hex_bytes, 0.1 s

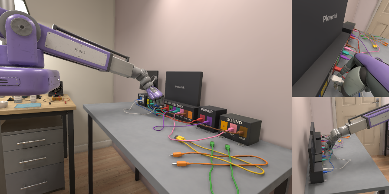R 106 189 961, 31 90 29, 52 9 -85, 0, tips 14 36 123, 16 62 122, 7 32 70, -8 29 64, -17 31 56. Base. Camera 248, 1 14 99, 100 -5 0

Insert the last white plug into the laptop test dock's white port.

800800800800800800FFF80D83C7D980F7C67DA800800800800800800800800800800800800
